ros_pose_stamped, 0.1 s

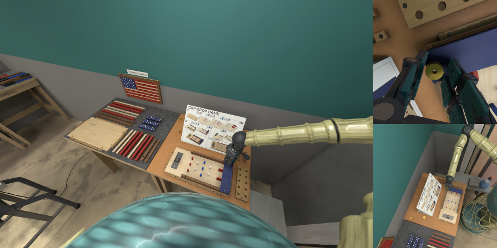R 565 -205 927, 0 0 -100, -68 73 0, 33. Base. Camera 130 12 1683, 69 11 -72, 16 -99 0
pose: {position: {x: 0.5646, y: -0.2053, z: 0.9269}, orientation: {x: 0.367, y: -0.930, z: -0.002, w: 0.000}}
gripper: {position: 0.0334}
base: {forward: 0.0000, left: 0.0000, turn_left: 0.000}

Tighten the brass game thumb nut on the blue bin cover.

pose: {position: {x: 0.5645, y: -0.2052, z: 0.9267}, orientation: {x: 0.365, y: -0.931, z: -0.002, w: 0.001}}
